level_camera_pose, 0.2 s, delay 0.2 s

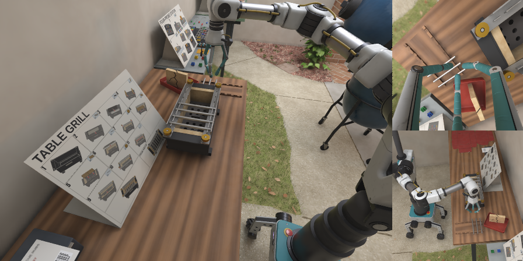R 92 470 877, 1 100 -1, -98 1 -20, 25, tips 0 -19 200, 16 10 200, -16 9 199. Base. Camera 1462, 2 70 71, 100 -3 0
R523617469501600499402501480025t500500500i500500500m500500500 B500500500

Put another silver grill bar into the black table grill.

R528638487500600499402501520025t500499500m501501500
